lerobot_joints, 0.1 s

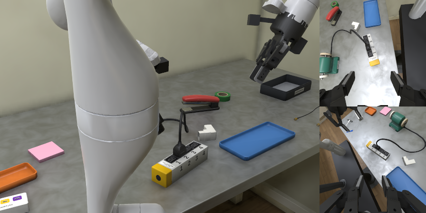R joints 41 -10 28 110 -28 69 52, 328 -131 267, 6 53 -84, 85 -47 -24, 42. L joints 25 -6 18 120 -31 57 97, 355 160 197, 15 -48 -87, -99 -7 -13, 78. Camera -302 483 546, 81 -43 -40, -47 -88 0
{"right_j1.pos": 41.1, "right_j2.pos": -9.7, "right_j3.pos": 28.0, "right_j4.pos": 110.3, "right_j5.pos": -27.9, "right_j6.pos": 69.0, "right_j7.pos": 52.1, "right_grip.pos": 49, "left_j1.pos": 24.6, "left_j2.pos": -5.7, "left_j3.pos": 18.0, "left_j4.pos": 119.9, "left_j5.pos": -31.0, "left_j6.pos": 56.6, "left_j7.pos": 96.7, "left_grip.pos": 92}

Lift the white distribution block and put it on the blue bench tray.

{"right_j1.pos": 46.2, "right_j2.pos": -10.5, "right_j3.pos": 35.5, "right_j4.pos": 114.2, "right_j5.pos": -31.8, "right_j6.pos": 66.8, "right_j7.pos": 64.3, "right_grip.pos": 49, "left_j1.pos": 24.8, "left_j2.pos": -3.3, "left_j3.pos": 18.5, "left_j4.pos": 125.0, "left_j5.pos": -37.9, "left_j6.pos": 49.9, "left_j7.pos": 99.0, "left_grip.pos": 92}
